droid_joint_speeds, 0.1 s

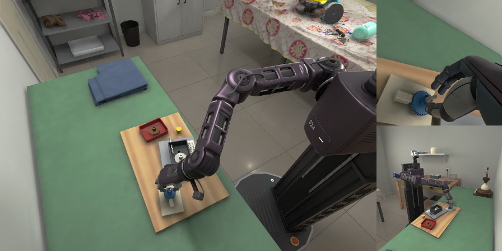R joints 92 -3 -107 65 -120 71 -91, 607 94 81, 1 0 -100, 98 -20 1, 21, tips 13 23 104, 20 56 105, 5 56 105, -8 33 56, -18 33 49. Torso joints 647. Camera 588 368 738, -8 -63 -77, -100 9 3

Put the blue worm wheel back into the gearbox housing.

[-0.28, 0.05, 0.30, -0.02, -0.36, 0.14, -0.08, 0.74, 0.000, 0.000, 0.000, 0.000, 0.000, 0.000, 0.000, 0.000, 0.000, 0.000, 0.000, 0.000, 0.000, 0.000, 0.000, -0.012]
